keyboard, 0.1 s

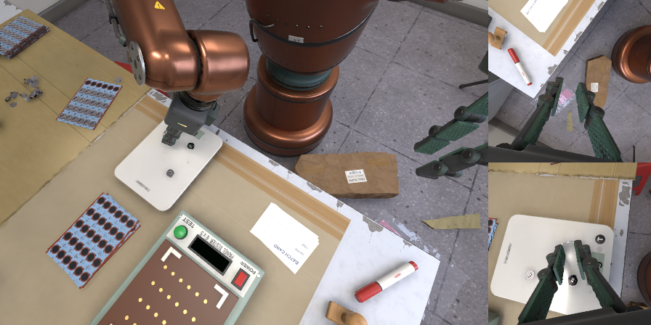R -178 454 283, -51 85 11, 20 -1 98, 19. L 252 281 136, -4 100 3, 21 -2 98, 26. Camera 1247, -2 91 42, 100 2 0

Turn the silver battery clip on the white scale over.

R> f1 i1 j4 x5
